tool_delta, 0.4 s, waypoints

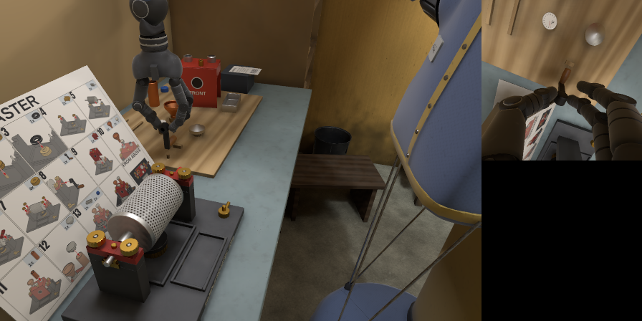R -180 376 751, 2 100 1, 100 -2 8, 25, tips 0 -19 177, 15 36 178, -15 21 180. Camera 1293, 1 55 84, 100 -3 0

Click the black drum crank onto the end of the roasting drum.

R500500492500500500484t500502499i500500500m500497498
